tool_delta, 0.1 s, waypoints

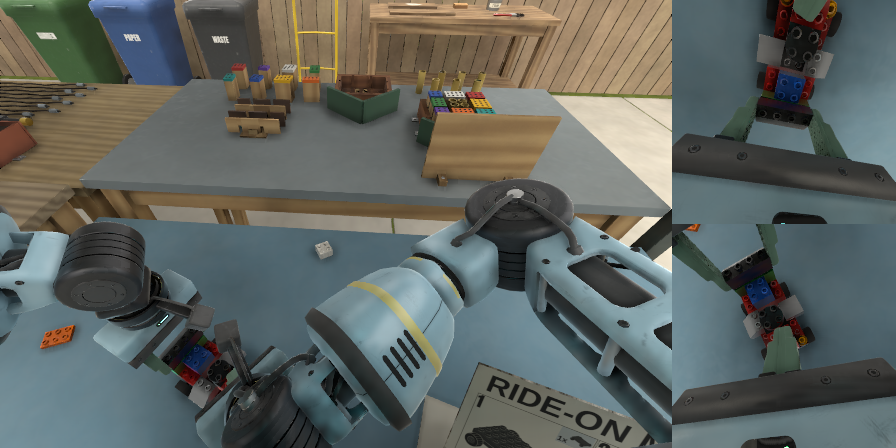R -145 463 137, -46 77 45, 68 -1 73, 0. L -241 458 184, 0 100 1, -46 1 -89, 63. Base. Head -7 46. Camera 1295, 0 72 70, 100 0 0

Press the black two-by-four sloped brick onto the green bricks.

R500500500500500500501 L500501504500500500490 B500500500 E501500
